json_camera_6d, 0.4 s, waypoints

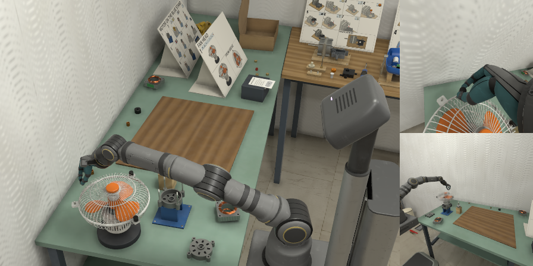R -377 150 1594, -35 86 37, -49 -51 71, 4, tips 14 28 104, 14 50 105, 6 38 53. Base. Camera 1297, -1 -81 -59
{"arm": {"position": [-0.377, 0.150, 1.594], "rotation": [-0.798, -0.069, -0.599, -0.488, -0.508, 0.709], "gripper": 0.004, "thumb": [0.014, 0.028, 0.104], "index": [0.014, 0.050, 0.105], "middle": [0.006, 0.038, 0.053]}, "base": [0.000, 0.000, 0.000]}

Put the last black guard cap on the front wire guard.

{"arm": {"position": [-0.389, 0.181, 1.604], "rotation": [-0.791, -0.071, -0.607, -0.496, -0.506, 0.706], "gripper": 0.000, "thumb": [0.015, 0.038, 0.101], "index": [0.015, 0.041, 0.103], "middle": [0.005, 0.038, 0.052]}, "base": [0.000, 0.000, 0.000]}
